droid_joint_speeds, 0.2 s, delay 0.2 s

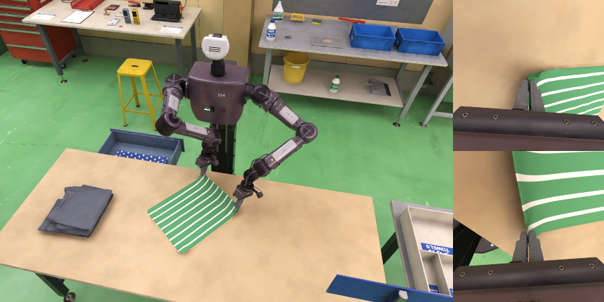R joints 91 -7 -131 117 -67 -22 -18, 269 -48 845, 20 -16 -97, 75 -61 26, 3. L joints 46 61 -77 109 -44 -26 -10, 452 186 843, 31 -25 -91, 71 -57 40, 2. Torso joints 797. Base. Camera 1377 275 2217, -69 -12 -72, -18 98 1

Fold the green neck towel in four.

[-0.11, -0.01, 0.02, -0.06, 0.00, -0.04, -0.03, 0.96, -0.07, 0.07, -0.03, 0.02, 0.12, 0.01, -0.08, 1.00, -0.014, 0.000, 0.000, 0.00]
